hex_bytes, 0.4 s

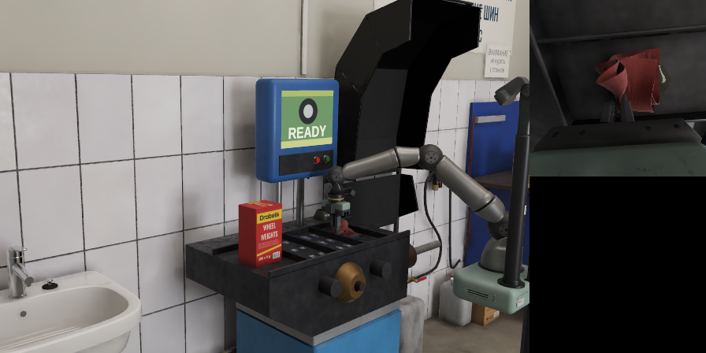R 289 583 2118, 1 100 0, 66 -1 -75, 8. Base. Camera 1473, 0 17 99, 100 -1 0

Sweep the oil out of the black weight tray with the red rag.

7F87FB817800800800F44800800800
